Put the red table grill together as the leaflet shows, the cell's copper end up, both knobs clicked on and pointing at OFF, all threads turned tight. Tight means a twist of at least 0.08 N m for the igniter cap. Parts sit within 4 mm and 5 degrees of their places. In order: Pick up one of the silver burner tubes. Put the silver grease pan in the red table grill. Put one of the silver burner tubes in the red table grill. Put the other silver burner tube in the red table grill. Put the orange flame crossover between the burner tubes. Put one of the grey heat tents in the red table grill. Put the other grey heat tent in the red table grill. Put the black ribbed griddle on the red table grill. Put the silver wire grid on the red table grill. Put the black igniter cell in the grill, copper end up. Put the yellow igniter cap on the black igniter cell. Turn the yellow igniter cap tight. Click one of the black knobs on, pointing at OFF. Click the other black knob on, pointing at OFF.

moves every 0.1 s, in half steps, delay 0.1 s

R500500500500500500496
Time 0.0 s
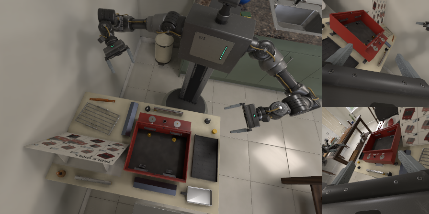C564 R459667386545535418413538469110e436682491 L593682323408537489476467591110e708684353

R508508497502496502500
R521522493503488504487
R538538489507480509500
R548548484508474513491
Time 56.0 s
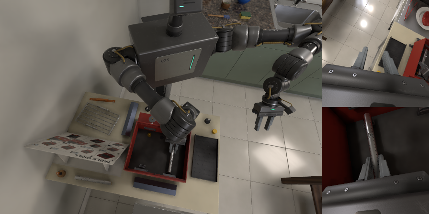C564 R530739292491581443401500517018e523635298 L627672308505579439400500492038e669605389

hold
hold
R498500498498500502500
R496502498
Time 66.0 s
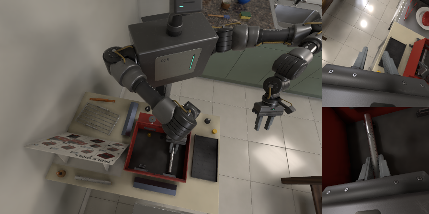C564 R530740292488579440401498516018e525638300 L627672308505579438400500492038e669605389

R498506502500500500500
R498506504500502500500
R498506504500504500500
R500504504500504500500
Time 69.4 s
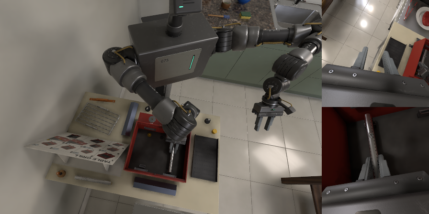C564 R530740292489579439401497515018e525639300 L627672308505579439400500492038e669605389

R507504511
hold
R510506513
R510506513
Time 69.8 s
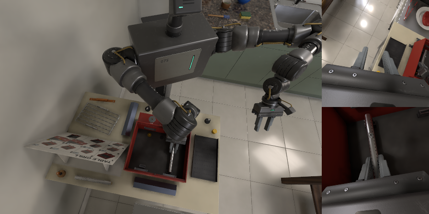C564 R530740293488578439401497515018e526639301 L626672308505579439400500492038e669605389

R510504513502496498500
R509504511502502498500
R505504509502510498500
R501504506502514496500
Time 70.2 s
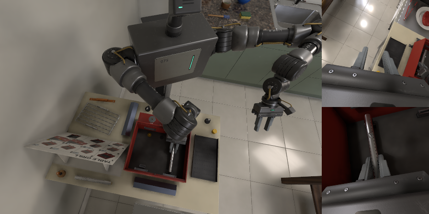C564 R530740293487578439401496517018e526639301 L626672308505579439400500492038e669605389

R498504502502512496500
R498504500502506498500
R498504498502496500500
R499504496502486500500
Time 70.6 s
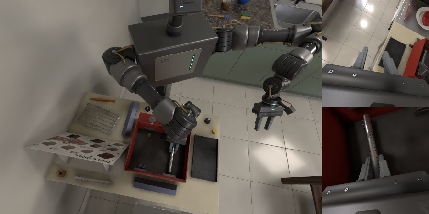C564 R530740293487578439402498518018e525639300 L627672308505579439400500492038e669605389

R499504496502486500500
hold
R498504498500498500500
R498504498500504500500
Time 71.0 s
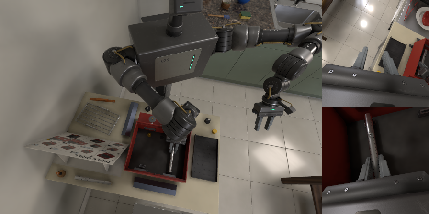C564 R530740292489579439401498514018e525639300 L627672308505579439400500492038e669605389

R498504500500512500500
R498504500500514500500
hold
R498506500500504500500
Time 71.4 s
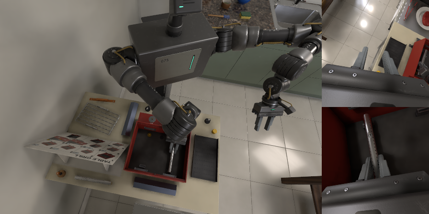C564 R530740292486578439402497519018e525639300 L627672308505579439400500492038e669605389

R500504500502502498500
R502504500
R502504498
R504506499500502500500
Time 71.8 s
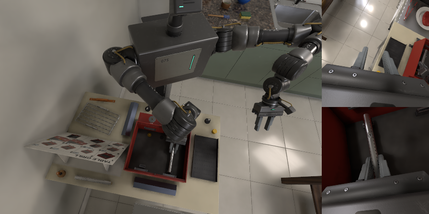C564 R530740292487579440402498519018e525639300 L626672308505579439400500492038e669605389

R506504497
R507504495
R509504495
R511504493
R511504489
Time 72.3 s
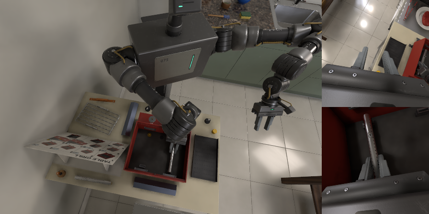C564 R530740292486578440402497518018e525639300 L626672308505579438400500492038e669605389

R509504489500500496500
R507504491500494498500
R505504493500488498500
R500504496
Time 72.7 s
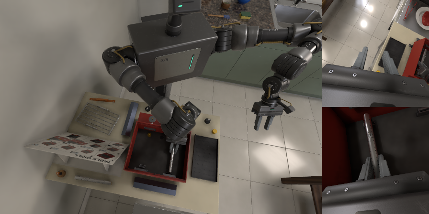C564 R530740292487579440401497516018e524639299 L626672308505579438400500492038e669605389

R498504500500494498500
R496504501500502500500
R494504503500508500500
R494504503500512500500
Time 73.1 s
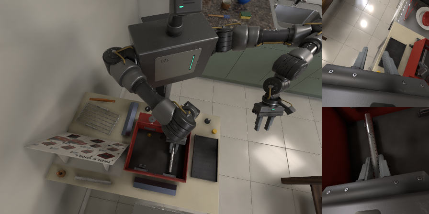C564 R530740292488579440401498516018e525639299 L627672308505579439400500492038e669605389

hold
hold
hold
R498500500500500500500
hold
